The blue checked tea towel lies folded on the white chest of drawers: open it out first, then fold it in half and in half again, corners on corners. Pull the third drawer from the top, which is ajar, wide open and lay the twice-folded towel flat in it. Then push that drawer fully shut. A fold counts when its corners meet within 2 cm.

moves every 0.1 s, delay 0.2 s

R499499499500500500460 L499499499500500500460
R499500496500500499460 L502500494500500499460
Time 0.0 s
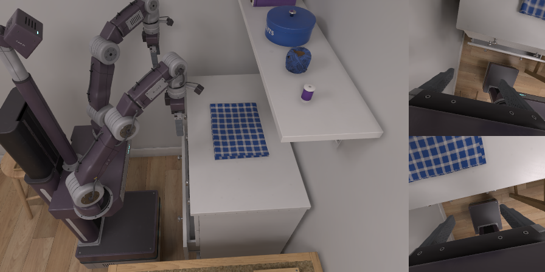C550 R472708436500600500506500400110e429674404 L441702528500600500506500400110e400659486

R500502492501499498460 L508502488500501498460
R499504484501498495460 L516504476500502497465
R499507476501497492472 L525507465500504495500
R498509469502496490500 L531509456499505493500
R498511466502495490500 L535511452499505492500
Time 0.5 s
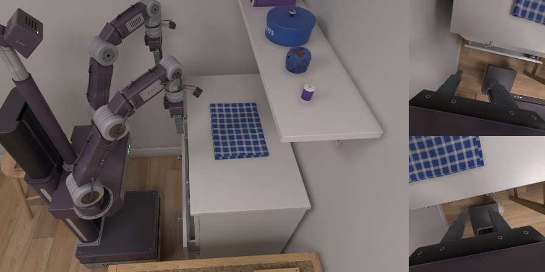C550 R472710432505600501508500400043e423668399 L446704521503600500504500400070e399658483

R498511466501495490500 L537512450499505491500
R499512467501495490500 L538512450499505491500
R499512467502495489500 L538511449498505491500
R498511467502496489500 L538511449498505491500
R498510467501496490500 L538511450498505491500
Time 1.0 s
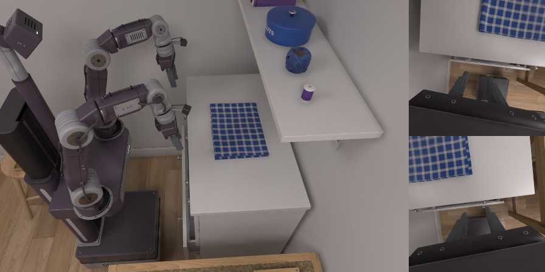C550 R472716415523597505517501401042e402657383 L465710496516599498494499400042e396656475

R499510469501496490500 L538512450498505492500
R499509474500496492500 L538514450498505492500
R499506481500497494500 L538516451499505491500
R499503489 L537518452499505491500
R500501495500500499500 L537519452498505491500
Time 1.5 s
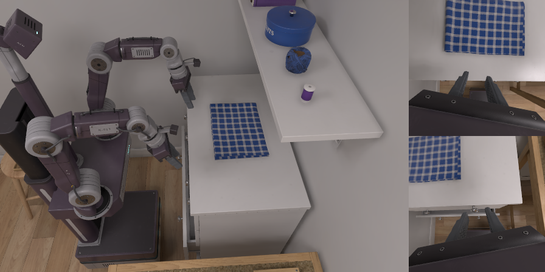C550 R471722398540591511525500403042e383655374 L487718467531595494485499401042e402658470

L537520452498505492500
L537521453498505492500
L535521454498505492500
L533519456498505492500
L527515464499504493500
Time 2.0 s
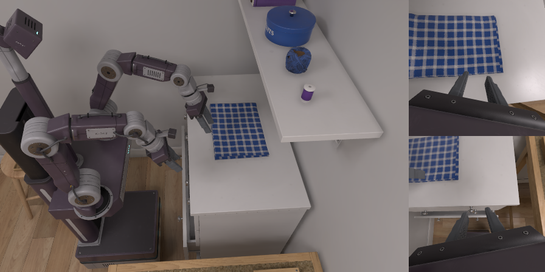C550 R472722397541591511525500403042e382656374 L504728444541591490477499403042e412661464

L519510476499503495500
L511505487
L504501495499501498500
hold
hold
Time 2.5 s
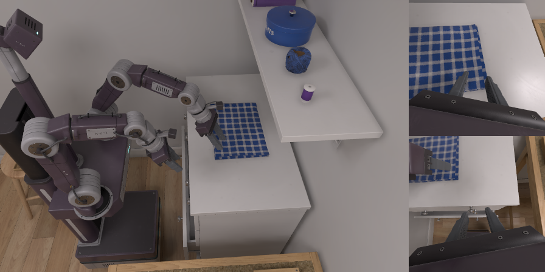C550 R472722397541591511525500403042e382656374 L514735430547587486472500404042e421667458

hold
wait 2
R498499501
L499499501
hold
hold
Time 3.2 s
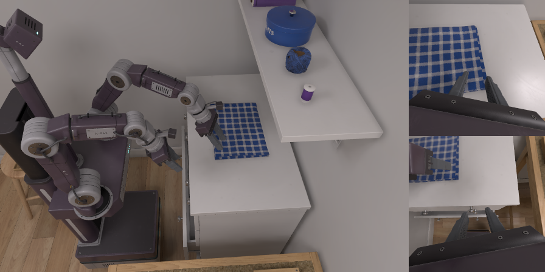C550 R471722397541591511525500403042e382656374 L514735430548587486471500404042e421667458

L499500500
L499507500
L500515499
L500522499
L499524499
L499517500
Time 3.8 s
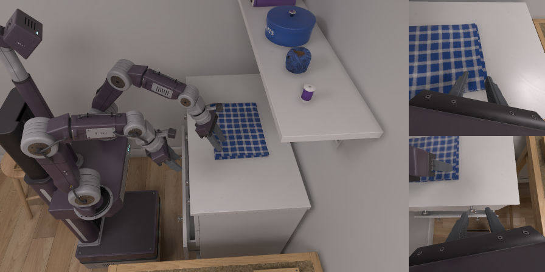C550 R471722397541591511525500403042e382656374 L514738430548587486471500404042e422667458

L499509500
R499499500
hold
hold
L500500500
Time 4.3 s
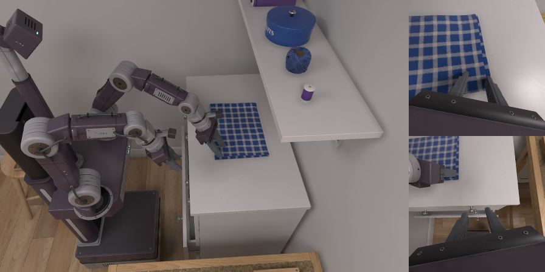C550 R471722397541591511525500403042e382656374 L514746430548587486471500404042e423668457

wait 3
L499500500
hold
hold
L499500500500500500495
hold
hold
L500500500500500500495
L500500501
L500500501500500500495
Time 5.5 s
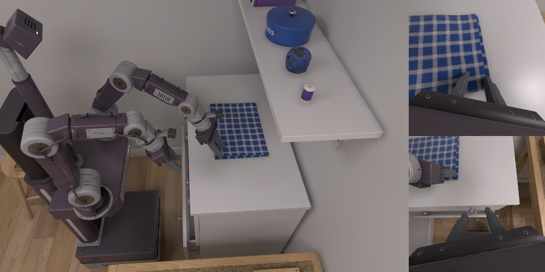C550 R471722397541591511525500403042e382656374 L514746430548587486471500404033e423668457

hold
L499500500500500500495
hold
L500500500500500500495
hold
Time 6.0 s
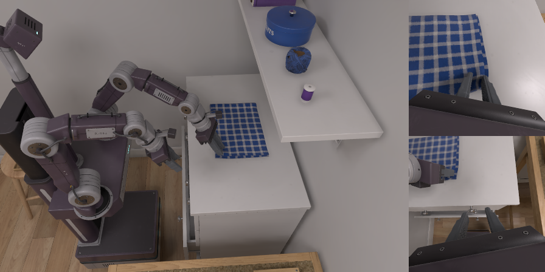C550 R471722397541591511525500403042e382656374 L514746430548587486471500404024e423668457

L500500501500500500495
hold
L499500500500500500496
hold
L499500500500500500497
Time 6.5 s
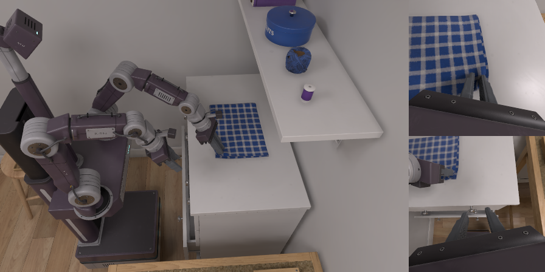C550 R471722397541591511525500403042e382656374 L514746430548587486471500404010e423668457

hold
L500500500500500500497
hold
hold
hold
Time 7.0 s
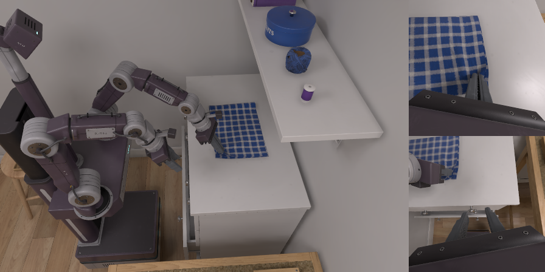C550 R471722397541591511525500403042e382656374 L514746430548587486471500404002e423668457

hold
L500500500500500500505
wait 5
L501496501
L503491503
L508487506500499500500
L513485508500498499500
L522489513500496499500
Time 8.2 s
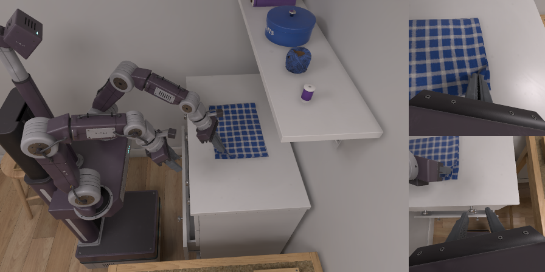C550 R471722397541591511525500403042e382656374 L516743431548587486472500404002e424669458

L528495517500494500500
L529502517500494500500
L525506515500495499500
L517506510
L509505506
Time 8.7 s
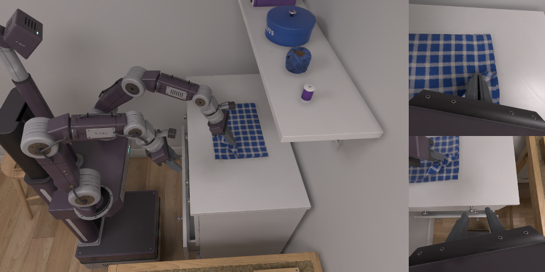C550 R471722397541591511525500403042e382656374 L529742439548587490480500402002e434677459

L503503503
hold
hold
hold
hold
L499500500500500500540
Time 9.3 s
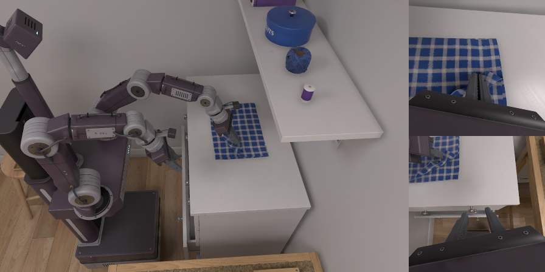C550 R471722397541591511525500403042e382656374 L532743440549587490481500402002e436679459

hold
hold
hold
L499498500
L499493500
L499486500
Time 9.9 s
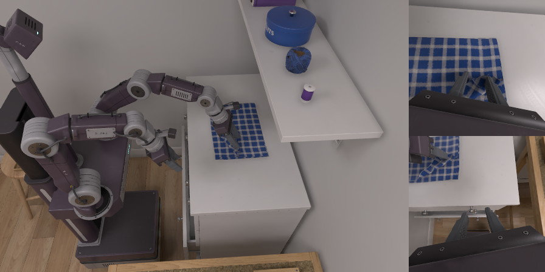C550 R471722397541591511525500403042e382656374 L532744440549587490481500402042e436679459

L498479499
L496475498
L487481493500502500500
L477490487500504500500
L468499483500505500500
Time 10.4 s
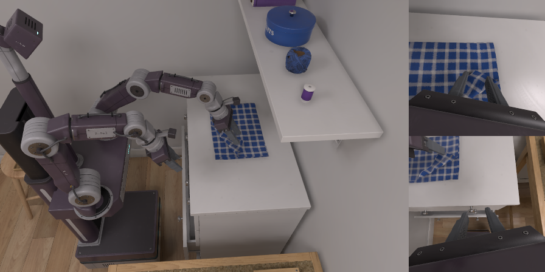C550 R471722397541591511525500403042e382656374 L531735439549587490481500402042e434677459

L465504481500506500500
L471505484500505500500
L480503488500503501500
L489502494
hold
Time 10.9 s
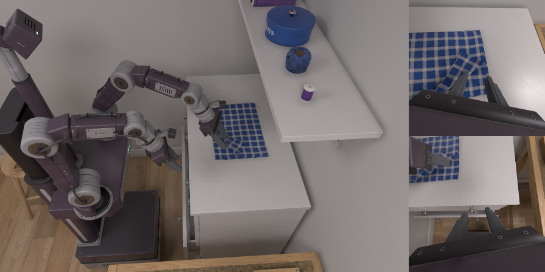C550 R471722397541591511525500403042e382656374 L517735432549586486472500404042e423668458

hold
hold
L499507500
L499515499500501500500
L499521498
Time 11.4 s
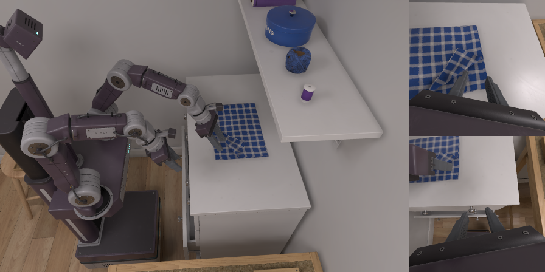C550 R471722397541591511525500403042e382656374 L514736430548587486472500404042e421667458

L499522498
L499516499
L499508500
L499502500
L499500500
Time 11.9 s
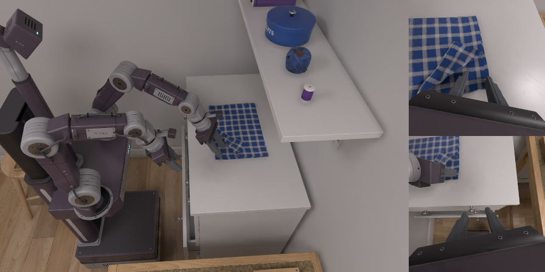C550 R471722397541591511525500403042e382656374 L514746429548587485471500404042e423668457

hold
hold
L499500500500500500495
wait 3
L500500501500500500495
hold
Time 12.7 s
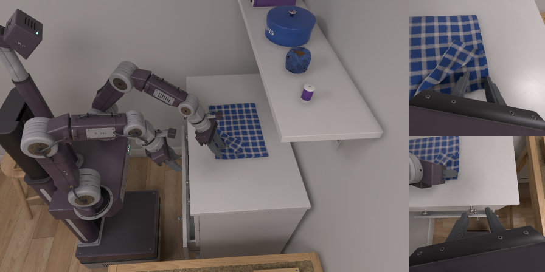C550 R471722397541591511525500403042e382656374 L514746429548587485471500404037e423668457

L500500500500500500495
hold
L499500500500500500495
hold
L500500501500500500495
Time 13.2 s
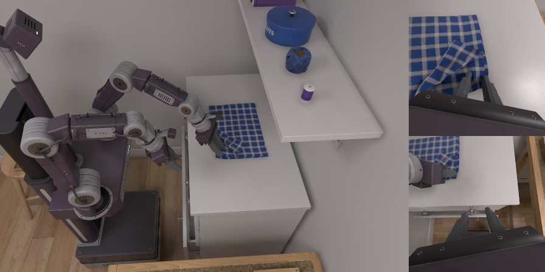C550 R471722397541591511525500403042e382656374 L514746429548587485471500404028e423668457

hold
L500500500500500500495
hold
L499500500500500500496
hold
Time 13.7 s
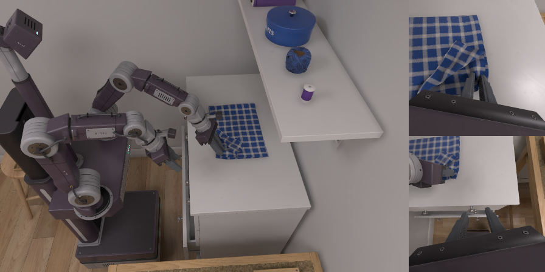C550 R471722397541591511525500403042e382656374 L514746429548587485471500404013e423668457

L500500500500500500497
hold
L500500500500500500497
hold
hold
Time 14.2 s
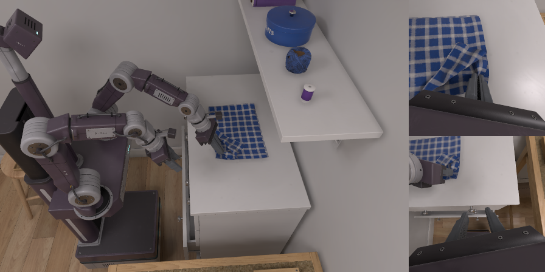C550 R471722397541591511525500403042e382656374 L514746429548587485471500404003e423668457

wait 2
L499495501500500500505
L499490503
L499481508500499499500
L498473514500498498500
L496466522500496496500
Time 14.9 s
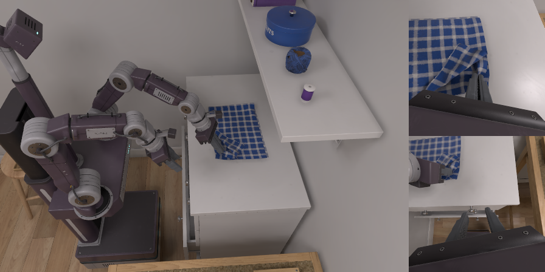C550 R471722397541591511525500403042e382656374 L514744430547587485471500404002e423668457

L496463529499494495500
L495461535499492494500
L495460538499491493500
R502500503 L495461539499491493500
R507501506500499499500 L495463539499491494500
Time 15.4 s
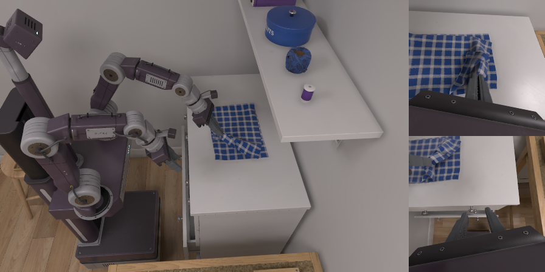C550 R471722397541591511525500403042e382656374 L513727442555583488479500402002e413662463

R516503515500498499500 L495469539500491496500
R526504523501497498500 L494475540500491497500
R534505531501496497500 L495480540501491498500
R539506535501495497500 L495482539501490500500
R541507536501495497500 L495483539501490500500
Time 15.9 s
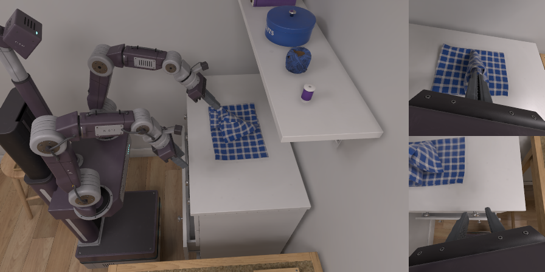C550 R480724404542590513528500404042e393655377 L510708465564576497496499400002e402658469

R542507536502495496500 L494483539500491500500
R540507536502495496500 L494483538500491500500
R539508533501495497500 L494484535500491500500
R537511526501496497500 L495488527501493500500
R533515518 L497492518501495500500
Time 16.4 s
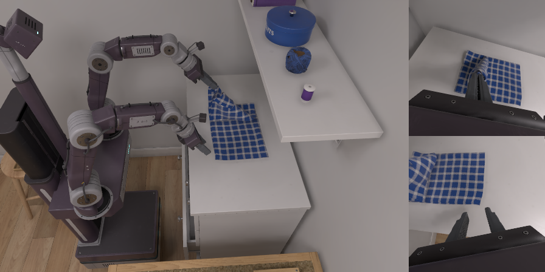C550 R499727421544588517536500407042e411659385 L507700484564576507511499401002e401657471

R523514509501499498500 L498495509
R514510503
R506504500
hold
hold
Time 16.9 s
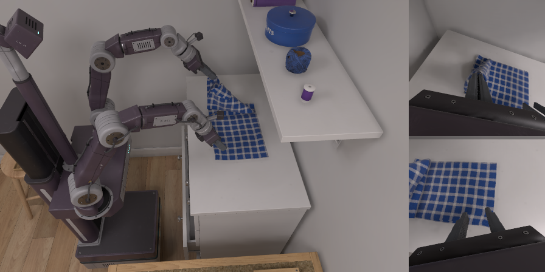C550 R514734430545587519540500408042e425667391 L506697493563576512519500402002e401658473

hold
hold
hold
R499499499 L499499498
hold
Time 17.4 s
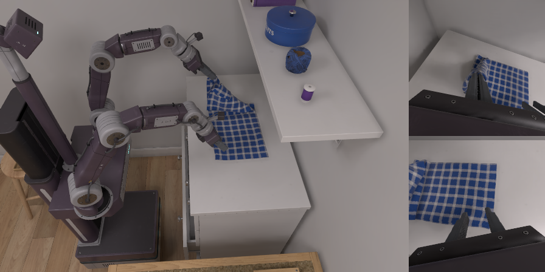C550 R515735430546587519540500408042e425667392 L506697493563576512519500402002e402658473

hold
R499499499
hold
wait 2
R499504499
R499510498
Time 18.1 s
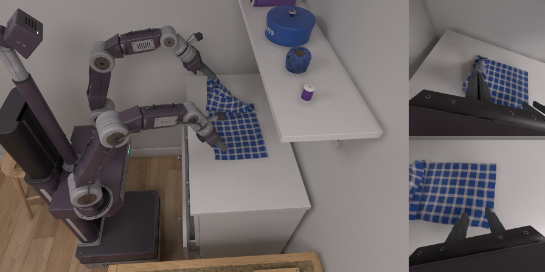C550 R515735430546587519540500408042e425667391 L506697492563576512518500402002e401658473

R500517496
R500521496
R499520497501501500500
R499515498
R499508498
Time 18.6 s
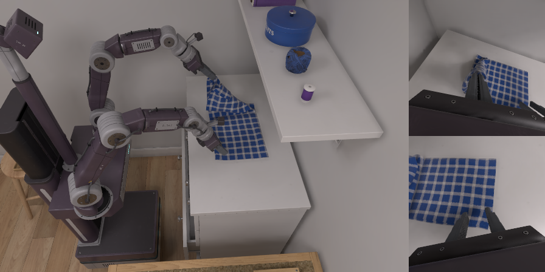C550 R515742429546587520540500408042e426668391 L506697492563576512518500402002e401658473

R499504499
hold
hold
hold
R499499500500500500495
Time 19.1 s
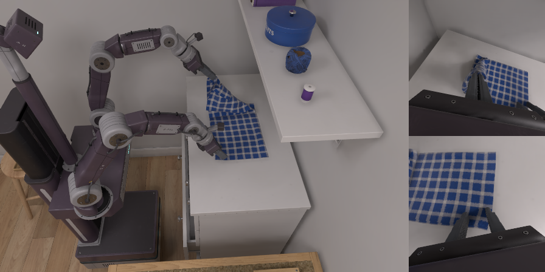C550 R515746428546587520539501408042e427668392 L506697492563576512518500402002e401658473

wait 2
R499499499500500500495
R499499499500500500495
R499499499500500500495
R500499500500500499495
R500499500500500499495
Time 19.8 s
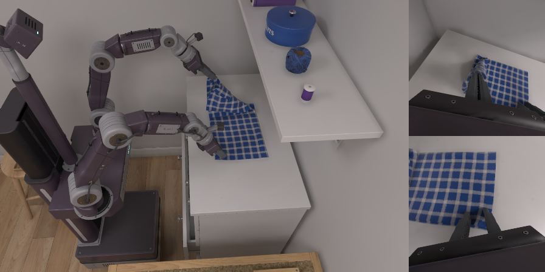C550 R515746428546587520539500408032e427668392 L506697492563576512518500402002e401658473

R499500499500500500495
R499500499500500500495
R499499499500500500495
R499499500500500500495
R499499500500500500495
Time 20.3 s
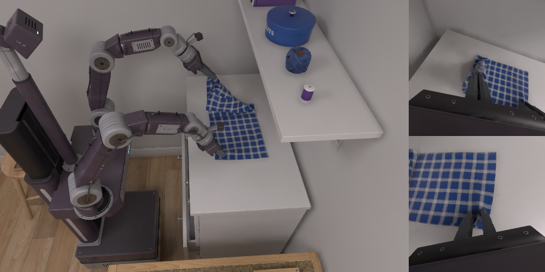C550 R515746428546587520539500408020e427668392 L506697492563576512518500402002e401658473

R499500500500500500495
R499499499500500500496
hold
R499499499500500500497
hold
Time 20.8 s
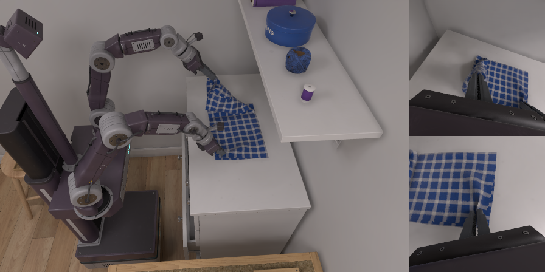C550 R515746428546587520539500408007e427668392 L506697492563576512518500402002e401658473

hold
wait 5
R499495500
R499490499 L499498500
R498480496500502499500 L497497502500499500500
R497472492500504499500 L495497504
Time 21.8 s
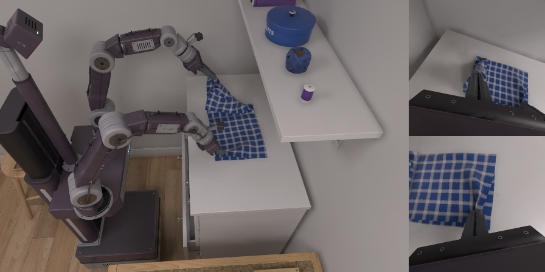C550 R515745428546587519539500408002e427668391 L506697492563576512518500402002e401658473

R493465484500507498500 L492494509500498499500
R490461475500510496500 L490492513500497499500
R488459469500512495500 L488490517501496499500
R487458467500513495500 L486489518501495499500
R487458466500514496500 L486489519501495499500
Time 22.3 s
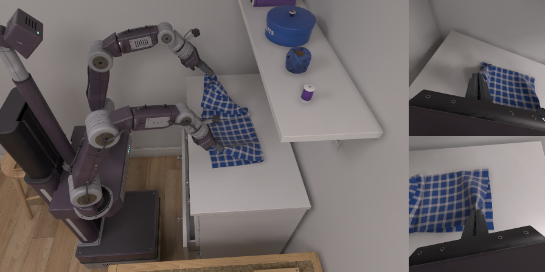C550 R512729420552584514528499404002e419663388 L503695497563576514522500402002e400657473

R487458466500514496500 L486490519501495499500
R487457466500515495500 L487490520500495499500
R486457465500515495500 L486489520500495499500
R486457465500515495500 L486489519501496499500
R486457465500514495500 L486489518501496499500
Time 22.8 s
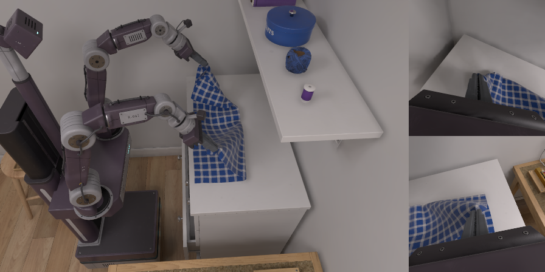C550 R504704401562579499500499400002e402657380 L496689509563575520531500405002e395656474

R487457467500513495500 L487486518501495499500
R487455470499512495500 L487481517501495498500
R487452476499510493500 L487471514502496496500
R487450482498507492500 L486461512504496494500
R487448486497505491500 L486453509504496492500
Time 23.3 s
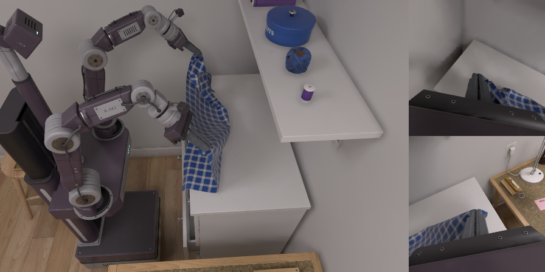C550 R498683386567573486480500402002e396656378 L489681517564572525537500407002e393656474

R488447489497504491500 L486449507504497491500
R489447490497503491500 L487446507505497490500
R489447491497502491500 L487447507505497490500
R489449491497503491500 L487449507505496491500
R490454491497503491500 L489453507504497492500
